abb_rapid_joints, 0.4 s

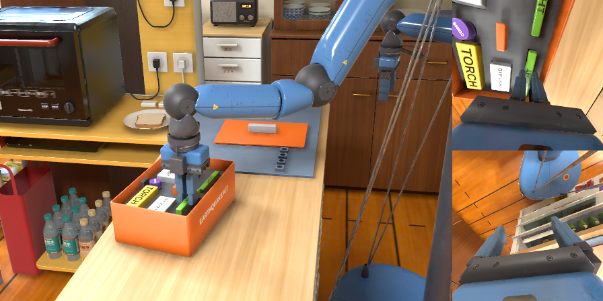R joints 1 -50 144 0 -94 -1, 145 -218 121, 0 0 -100, 0 100 0, 94. L joints 49 28 72 0 -100 45, 424 605 106, 0 0 -100, -100 -6 0, 13. Torso joints 794. Base. Camera -122 1528 707, 40 -82 -42, -90 -42 -3
T_ROB_R: MoveAbsJ [0.8,-50.1,144.4,-0.2,-94.3,-0.8], vmax, fine, tool0;
T_ROB_R: g_MoveTo 94.0;
T_ROB_L: MoveAbsJ [48.7,27.6,71.9,0.1,-99.6,45.0], vmax, fine, tool0;
T_ROB_L: g_MoveTo 13.0;
Set_torso [794.2];
Set_base [0.0,0.0,0.0];

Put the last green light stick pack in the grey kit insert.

T_ROB_R: MoveAbsJ [0.7,-50.1,144.4,-0.3,-94.3,-0.7], vmax, fine, tool0;
T_ROB_L: MoveAbsJ [48.7,27.6,71.6,0.1,-99.2,45.0], vmax, fine, tool0;
T_ROB_L: g_MoveTo 7.1;
Set_base [0.0,0.2,0.0];
